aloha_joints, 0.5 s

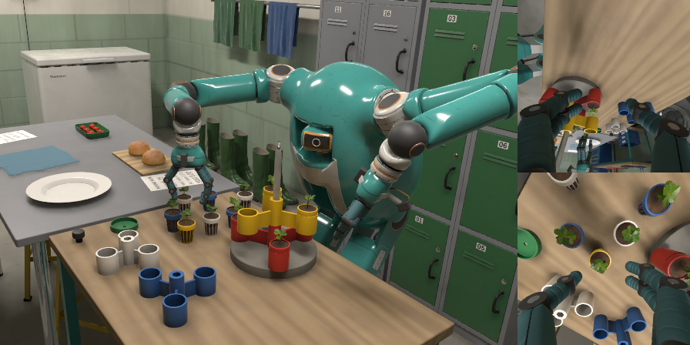R joints 97 48 -63 97 85 -95 -66, 507 -85 135, -1 1 -100, -71 70 1, 62, tips 0 -40 146, 12 38 147, -12 39 147. L joints 80 124 -69 124 -51 53 35, 379 365 201, 18 -40 -90, 91 42 0, 61, tips 0 40 146, 12 -39 147, -12 -39 147. Torso joints 409. Base. Camera 1118 1011 675, -57 -74 -35, -80 60 3
[1.395, 2.162, -1.202, 2.165, -0.885, 0.930, 0.611, 0.49, 0.000, 0.040, 0.146, 0.012, -0.039, 0.147, -0.012, -0.039, 0.147, 1.696, 0.829, -1.106, 1.692, 1.482, -1.651, -1.148, 0.49, 0.000, -0.040, 0.146, 0.012, 0.038, 0.147, -0.012, 0.039, 0.147, 0.409, 0.000, 0.000, 0.000]

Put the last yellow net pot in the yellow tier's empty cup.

[1.395, 2.162, -1.202, 2.165, -0.885, 0.930, 0.610, 0.49, 0.000, 0.041, 0.146, 0.012, -0.039, 0.147, -0.012, -0.040, 0.147, 1.690, 0.819, -1.114, 1.652, 1.469, -1.646, -1.145, 0.49, 0.000, -0.041, 0.146, 0.012, 0.039, 0.147, -0.012, 0.039, 0.147, 0.409, 0.000, 0.000, 0.000]
